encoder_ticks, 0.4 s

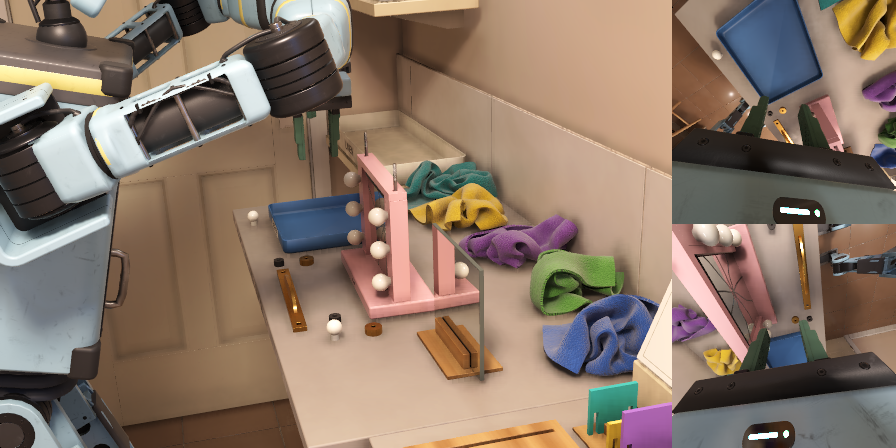R joints 123 16 -91 96 -71 86 -6, 419 5 248, 0 11 -99, -100 5 0, 42. L joints 137 45 -112 97 -68 89 -85, 481 259 254, 1 0 -100, 74 -68 1, 43. Torso joints 488. Base. Camera 186 -1296 586, 18 92 -33, 97 -21 -6
3450,2232,1013,3146,1241,3024,1975,42,3602,2560,776,3151,1273,3059,1081,43,488,0,0,2048

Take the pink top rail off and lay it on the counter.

3464,2107,1000,2827,1239,3143,1787,42,3603,2560,776,3152,1273,3059,1082,43,488,0,0,2048
